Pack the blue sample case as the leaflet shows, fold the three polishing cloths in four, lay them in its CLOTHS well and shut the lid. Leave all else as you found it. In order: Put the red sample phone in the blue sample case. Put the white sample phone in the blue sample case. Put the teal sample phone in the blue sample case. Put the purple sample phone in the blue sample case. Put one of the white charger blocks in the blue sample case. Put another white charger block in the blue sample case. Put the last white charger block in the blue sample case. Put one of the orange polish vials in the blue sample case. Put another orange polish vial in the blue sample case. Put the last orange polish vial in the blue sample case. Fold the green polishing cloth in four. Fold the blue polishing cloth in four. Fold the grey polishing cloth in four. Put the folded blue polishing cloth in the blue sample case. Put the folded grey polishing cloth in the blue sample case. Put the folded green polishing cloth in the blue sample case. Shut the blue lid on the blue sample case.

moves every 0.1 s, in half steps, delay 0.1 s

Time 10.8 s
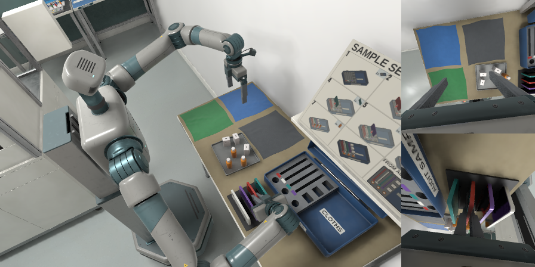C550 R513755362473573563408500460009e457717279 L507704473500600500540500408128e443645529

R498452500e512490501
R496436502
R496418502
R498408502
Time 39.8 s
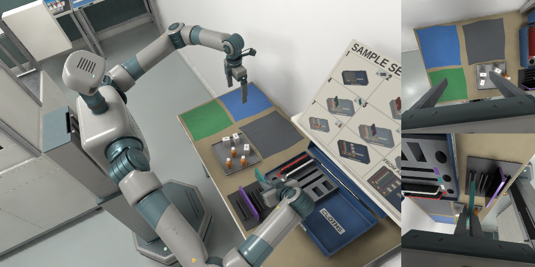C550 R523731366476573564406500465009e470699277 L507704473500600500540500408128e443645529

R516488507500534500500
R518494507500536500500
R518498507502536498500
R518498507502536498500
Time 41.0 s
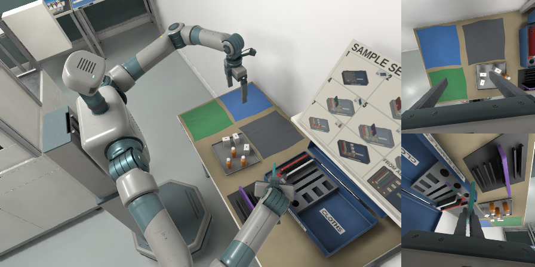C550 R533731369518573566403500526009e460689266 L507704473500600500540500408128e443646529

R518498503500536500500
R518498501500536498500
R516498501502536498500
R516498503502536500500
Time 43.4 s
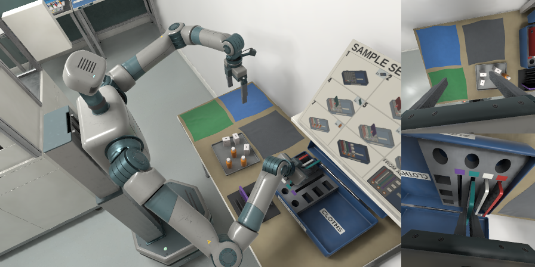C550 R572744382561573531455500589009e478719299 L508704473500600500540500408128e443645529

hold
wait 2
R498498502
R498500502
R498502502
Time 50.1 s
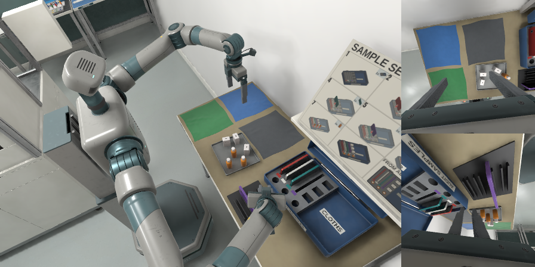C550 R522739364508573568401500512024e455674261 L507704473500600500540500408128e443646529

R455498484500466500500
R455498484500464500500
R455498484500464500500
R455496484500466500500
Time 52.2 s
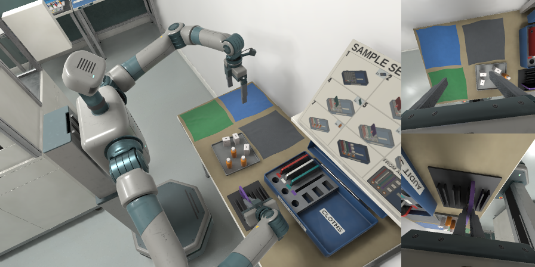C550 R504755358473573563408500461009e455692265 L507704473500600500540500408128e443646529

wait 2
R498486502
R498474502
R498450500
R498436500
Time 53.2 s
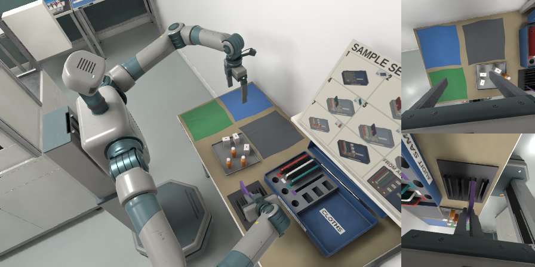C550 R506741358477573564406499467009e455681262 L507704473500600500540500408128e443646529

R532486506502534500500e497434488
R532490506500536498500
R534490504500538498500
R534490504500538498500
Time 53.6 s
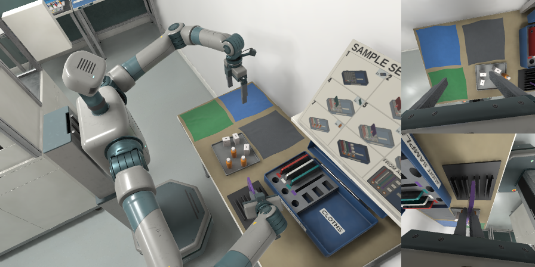C550 R511740359489573568401500484009e455671261 L508704473500600500540500408128e443646529

R534490502500538500500
R534488500500538500500
R532488500500538500500
R532490500500538500500
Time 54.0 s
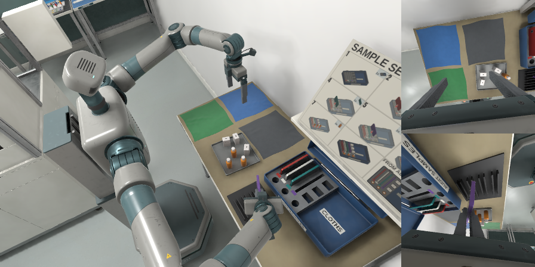C550 R518739360504573568400499507009e458653262 L507704473500600500540500408128e443646529

R532490500500538498500
R532490502500536498500
R532490500500536500500
R534490500500536500500
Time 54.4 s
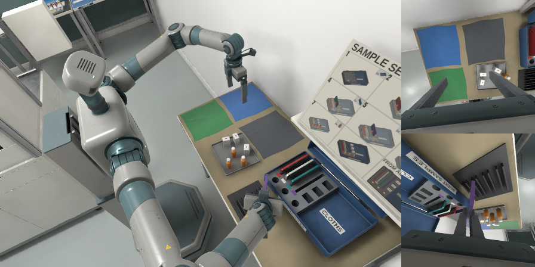C550 R524738360520573566404500529009e459644264 L507704473500600500540500408128e443646529

R534490500500538500500
R532490502500538498500
R532488502500538498500
R530488502500536500500
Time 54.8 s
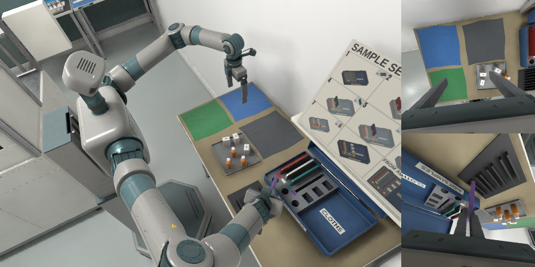C550 R530737360534573560413500550009e465631272 L508704473500600500540500408128e443646529

R532490500500536500500
R532490498500536500500
R532490498500538500500
R530490498500538500500
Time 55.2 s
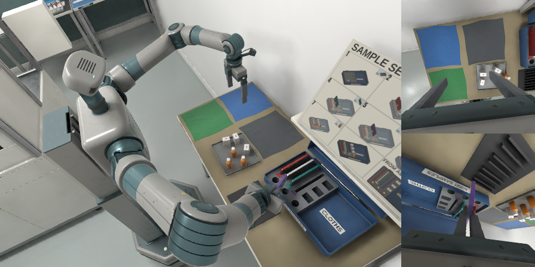C550 R536736360546573551426499567009e474617286 L508704473500600500540500408128e443646529

R530490498498538500500
R530490498498536498500
R532492502500534498500
R538494504500532498500e535494560
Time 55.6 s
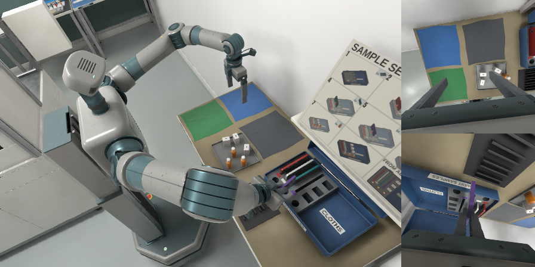C550 R542735360556573539443500582009e481609302 L507704473500600500540500408128e443646529

R551502515500524500500e536516542
R569510528500514500500e539532528
R580516538500506500500e544540532
R586520544e546546534
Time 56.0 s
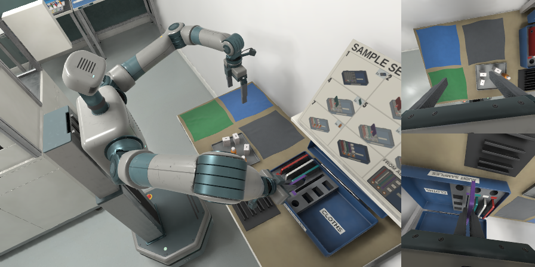C550 R552736362561573531454500589009e487609310 L507703473500600500540500408128e443645529

R588520547e546550538
R588520547e546550542
R580518542
R568516538
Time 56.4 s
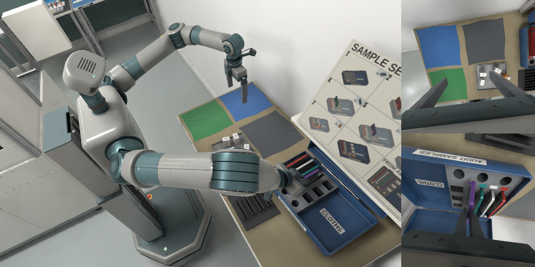C550 R567740370561573531455500589009e495617316 L508704473500600500540500408128e443645529

R547516526
R527514517
R512510509
hold
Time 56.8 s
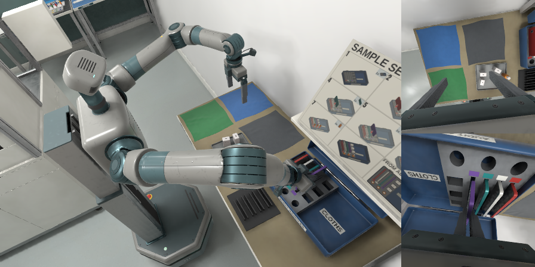C550 R576744375561573531455500589009e500622322 L508704473500600500540500408128e443645529

hold
hold
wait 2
R498498500
R498502500
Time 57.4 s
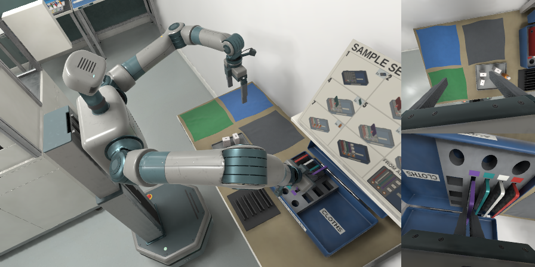C550 R576744375561573531455500589009e500623323 L507704473500600500540500408128e443645529

R498504500
R498508500
R496508500
R496510500
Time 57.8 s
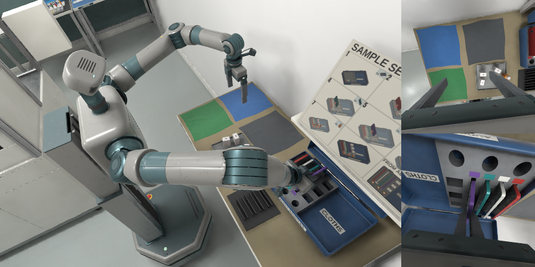C550 R576746375561573531455500589009e501624323 L507704473500600500540500408128e443645529

R496510500
R498510500
R498510502
R498510502
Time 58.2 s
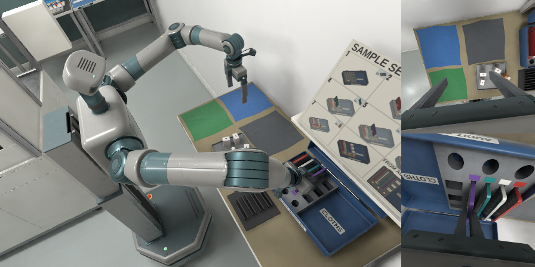C550 R576748374561573531455500589009e501626322 L507704473500600500540500408128e443645529

R498510502
R498510502
R498510502
R498510502
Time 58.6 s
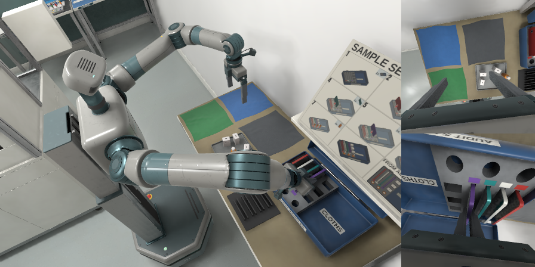C550 R576751375561573531455500589009e502629322 L507704473500600500540500408128e443645529

R498510502
R498510500
R498510500
R498510500
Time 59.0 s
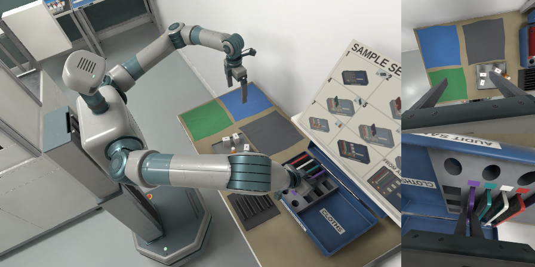C550 R576753375561573531455500589009e503631323 L507704473500600500540500408128e443645529

R498508502
R498506502
R496496502
hold
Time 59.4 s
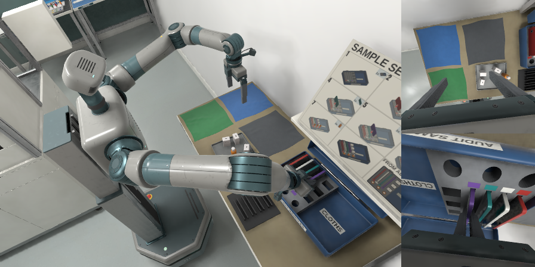C550 R576754375561573531455500589009e503632323 L507703473500600500540500408128e443645529

hold
R498496500
hold
hold
R498496502500500500515
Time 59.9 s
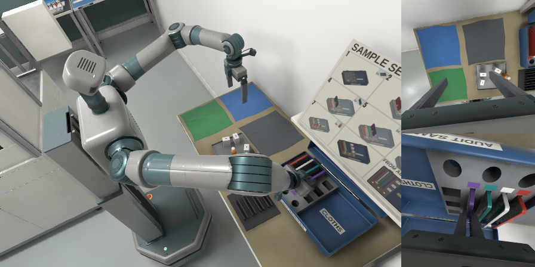C550 R576754375561573531455500589009e503632322 L507704473500600500540500408128e443645529

hold
hold
hold
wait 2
R492488498
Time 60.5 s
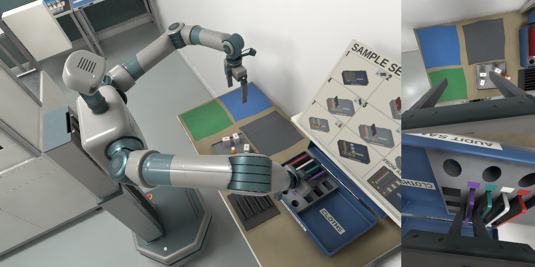C550 R576754375561573531455500589024e503632323 L507704473500600500540500408128e443645529

R486476495
R480456491
R471442486500500498508
R457432482
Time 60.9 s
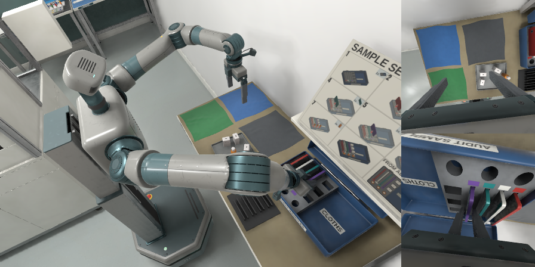C550 R574750374561573531455500589024e502629321 L508704473500600500540500408128e443645529

R443434473500500500525
R430442466
R418452464500500500530
R412454465500496500500
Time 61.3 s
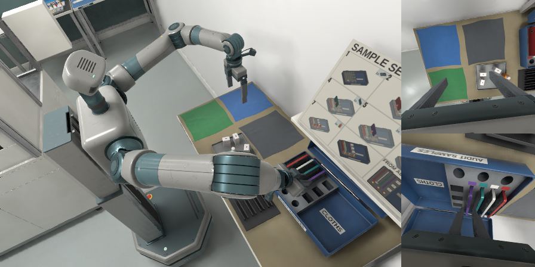C550 R565739369561572531455500589024e495618316 L507704473500600500540500408128e443645529

R409450471498492500500
R411444479498486502500
R413440486498484502500
R420442490500484502500
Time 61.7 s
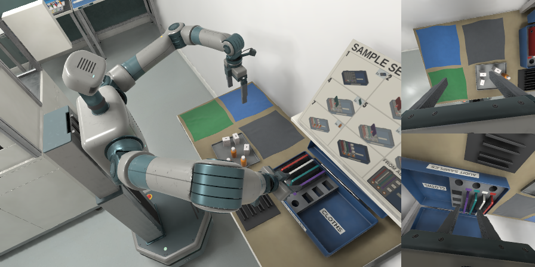C550 R550731364560573534450500587054e485610306 L507704473500600500540500408128e443645529

R430448492500484502500
R444458495500488502500
R460470498500490500500
R476482501
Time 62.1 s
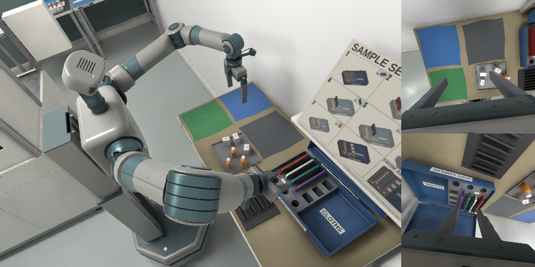C550 R539723362556573539443500582054e474602299 L507703473500600500540500408128e443645529

R488490499
hold
hold
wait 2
R498496500502502500500
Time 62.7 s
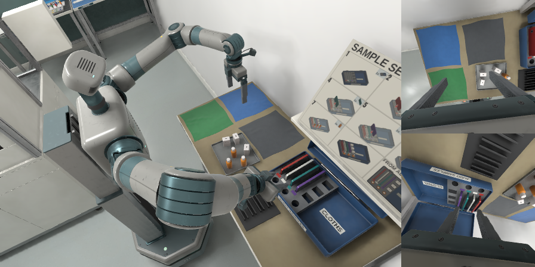C550 R537721362555573540442500581054e471601297 L507704473500600500540500408128e443645529

R502492500506506500500
R504488498510512501500
R508482496516518501500
R510478495522522501500
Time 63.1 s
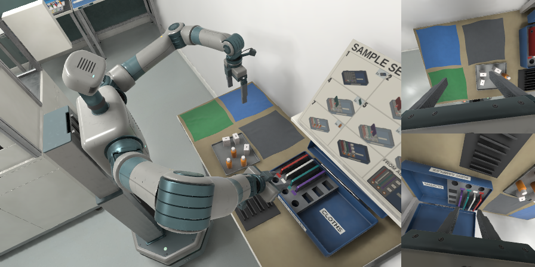C550 R538720362557572541445496584054e471601296 L507704473500600500540500408128e443645529

R512474493528526501500e482526459
R516470491532530502500
R518466491538534504500
R520464491544538504500
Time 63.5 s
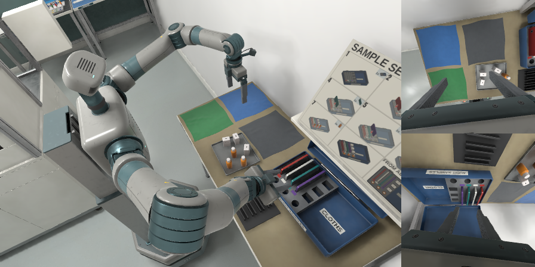C550 R540716360562566543459481589054e467605289 L507704473500600500540500408128e443646529

R520462491550542507500e471560434
R518462491556544507500e471570432
R520460491562544509500e471578434
R520462495566544509500e473590435
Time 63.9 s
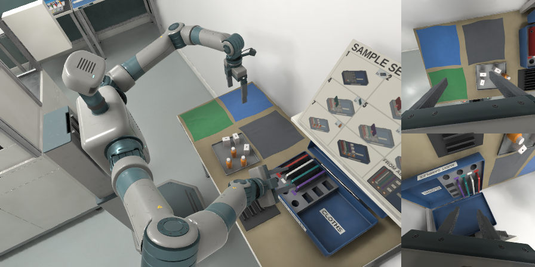C550 R544710359571555544483453586054e462614278 L507703473500600500540500408128e443646529

R520462499570544512500e475600439
R518464503573544514500e479610445
R516466509577542516500e482618451
R515468513581542518500
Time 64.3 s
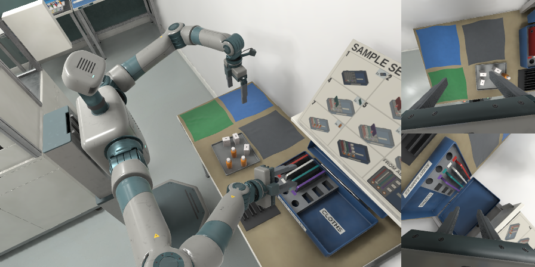C550 R549703359579541545511417555054e456635265 L507704473500600500540500408128e443646529

R515472515585542522500
R515480513589544529500
R512494509586548534500
R504512506582550540500
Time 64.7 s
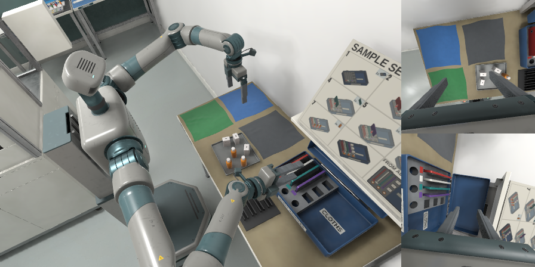C550 R551700360584532543531406510054e455650261 L507703473500600500540500408128e443646529

R496530508576548544500e519620511
R485544515570546548500e527604519
R477548527564542549500e536594532
R468550540557538551500e542588536
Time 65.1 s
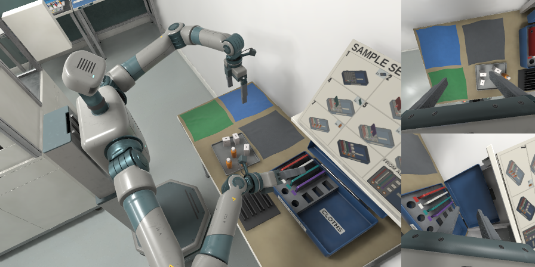C550 R551706362586538534550424458054e457670262 L507703473500600500540500408128e443646529

R461550550549534551500e548580542
R455546558544530548500e550570545
R451540564538526546500e553562551
R447534563532522544500e551550551
